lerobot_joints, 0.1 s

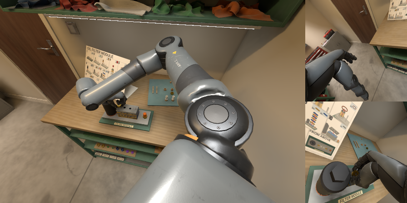R joints 79 59 -93 109 76 -103 164, 538 -247 120, 0 0 -100, -12 -99 0, 16, tips 17 30 123, 25 62 124, 6 63 124, -13 40 59. L joints 20 47 -7 128 39 -97 36, 543 272 253, 0 0 -100, -100 0 0, 96, tips 17 13 122, 29 -106 123, 6 -107 125, -18 -107 121. Torso joints 732. Base. Head -48 48. Camera 105 -58 625, 45 -50 -74, -74 -67 0
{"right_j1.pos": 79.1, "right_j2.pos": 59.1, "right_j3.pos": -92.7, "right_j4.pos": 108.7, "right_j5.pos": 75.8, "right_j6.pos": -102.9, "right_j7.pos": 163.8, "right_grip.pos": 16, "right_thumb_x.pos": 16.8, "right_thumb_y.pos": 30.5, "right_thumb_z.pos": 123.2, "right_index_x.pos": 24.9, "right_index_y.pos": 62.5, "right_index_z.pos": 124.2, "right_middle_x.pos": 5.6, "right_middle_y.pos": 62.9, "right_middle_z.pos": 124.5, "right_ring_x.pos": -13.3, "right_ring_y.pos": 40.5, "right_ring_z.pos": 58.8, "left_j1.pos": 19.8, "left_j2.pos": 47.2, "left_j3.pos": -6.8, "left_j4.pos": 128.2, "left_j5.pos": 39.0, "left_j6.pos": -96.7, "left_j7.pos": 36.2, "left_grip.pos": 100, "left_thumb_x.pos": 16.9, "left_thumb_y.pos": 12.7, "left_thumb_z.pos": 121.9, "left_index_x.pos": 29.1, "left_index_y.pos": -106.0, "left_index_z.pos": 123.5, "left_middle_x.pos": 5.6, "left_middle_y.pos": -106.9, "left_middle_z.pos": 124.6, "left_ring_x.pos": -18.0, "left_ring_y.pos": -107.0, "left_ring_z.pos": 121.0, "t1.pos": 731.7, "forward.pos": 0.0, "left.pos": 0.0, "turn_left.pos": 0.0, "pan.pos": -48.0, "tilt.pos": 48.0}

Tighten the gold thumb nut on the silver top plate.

{"right_j1.pos": 79.2, "right_j2.pos": 59.1, "right_j3.pos": -92.7, "right_j4.pos": 108.7, "right_j5.pos": 75.8, "right_j6.pos": -103.0, "right_j7.pos": 163.7, "right_grip.pos": 2, "right_thumb_x.pos": 17.8, "right_thumb_y.pos": 41.0, "right_thumb_z.pos": 120.2, "right_index_x.pos": 24.9, "right_index_y.pos": 58.0, "right_index_z.pos": 123.2, "right_middle_x.pos": 5.6, "right_middle_y.pos": 56.4, "right_middle_z.pos": 122.5, "right_ring_x.pos": -13.3, "right_ring_y.pos": 41.4, "right_ring_z.pos": 57.0, "left_j1.pos": 19.7, "left_j2.pos": 47.2, "left_j3.pos": -6.8, "left_j4.pos": 128.2, "left_j5.pos": 39.0, "left_j6.pos": -96.8, "left_j7.pos": 36.2, "left_grip.pos": 100, "left_thumb_x.pos": 16.9, "left_thumb_y.pos": 12.7, "left_thumb_z.pos": 121.9, "left_index_x.pos": 29.1, "left_index_y.pos": -106.0, "left_index_z.pos": 123.5, "left_middle_x.pos": 5.6, "left_middle_y.pos": -106.9, "left_middle_z.pos": 124.6, "left_ring_x.pos": -18.0, "left_ring_y.pos": -107.0, "left_ring_z.pos": 121.0, "t1.pos": 731.8, "forward.pos": 0.0, "left.pos": 0.0, "turn_left.pos": 0.0, "pan.pos": -48.0, "tilt.pos": 48.0}
